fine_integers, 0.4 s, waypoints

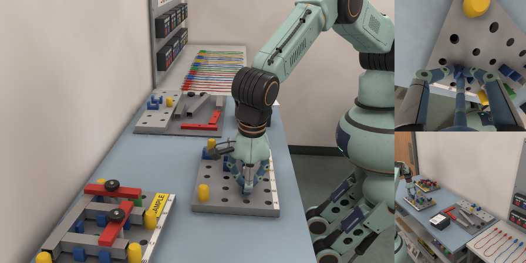R 395 464 898, 1 -16 -99, 2 -99 16, 17, tips 0 -22 147, 11 8 146, -12 8 146. Base. Camera 425 1221 1370, 11 -91 -41, -99 -12 0
39526,46449,89803,29846,273,172,1661,0,-2166,14683,1098,763,14566,-1160,762,14561,0,0,0

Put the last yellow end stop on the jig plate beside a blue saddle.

39526,46449,90203,29795,143,222,2416,0,-1966,14683,1696,1044,14690,-1741,935,14676,1,-11,0
